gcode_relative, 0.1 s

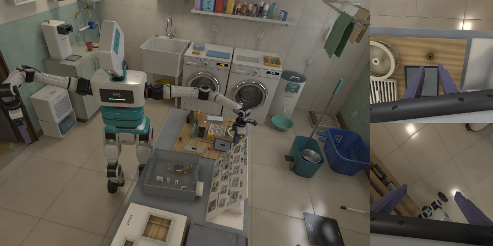R 450 -409 269, 0 0 -100, -82 -58 0, 128. L 240 775 79, -1 -1 -100, 100 -4 -1, 36. Base. Camera 1364 372 1105, -79 4 -61, 0 100 7

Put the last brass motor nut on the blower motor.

T2 G91 G1 X0.1 Y5.1 Z-6.6
